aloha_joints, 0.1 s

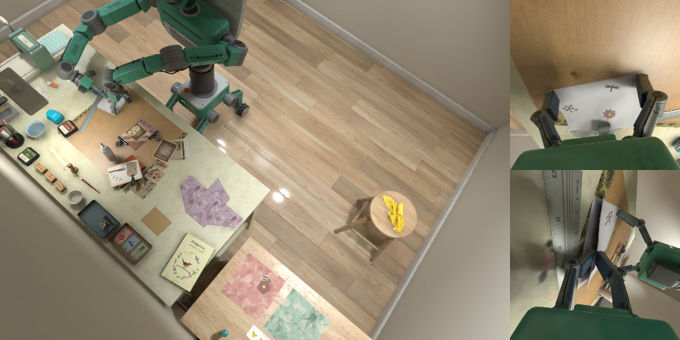R joints 74 30 107 64 -49 -80 -172, 586 -124 767, -27 81 -53, -17 50 85, 2. L joints 119 -12 40 67 -32 -56 -25, 560 -45 753, 2 -8 -100, 96 29 0, 111. Torso joints 111. Base. Camera 956 1031 2294, -35 -18 -92, -63 77 9
[2.077, -0.205, 0.706, 1.171, -0.561, -0.983, -0.430, 0.96, 1.295, 0.531, 1.870, 1.121, -0.855, -1.398, -3.001, 0.02, 0.111, 0.000, 0.000, 0.000]

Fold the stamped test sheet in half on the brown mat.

[2.053, -0.214, 0.694, 1.164, -0.567, -0.965, -0.429, 0.94, 1.294, 0.526, 1.870, 1.108, -0.853, -1.404, -3.006, 0.00, 0.110, 0.000, 0.000, 0.000]
